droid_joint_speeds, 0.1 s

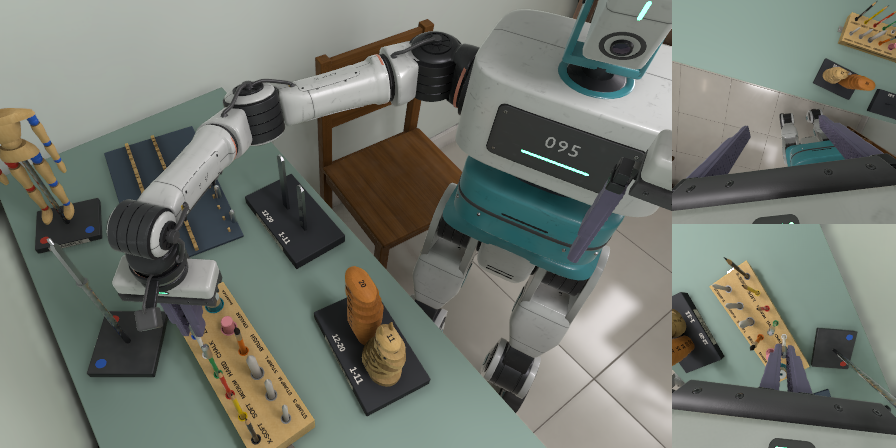R joints 84 44 -69 62 -102 104 -11, 572 -385 152, 0 0 -100, 45 -89 0, 10. L joints 152 29 -111 93 143 -100 59, 349 128 417, 0 0 -100, 0 -100 0, 128. Torso joints 357. Base. Camera 761 -12 884, -52 -31 -80, -51 86 0

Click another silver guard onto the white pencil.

[-0.09, 0.01, -0.02, 0.01, -0.01, -0.10, -0.01, 1.00, 0.00, 0.00, 0.00, 0.00, 0.00, 0.00, 0.00, 0.00, 0.000, 0.000, 0.000, 0.00]
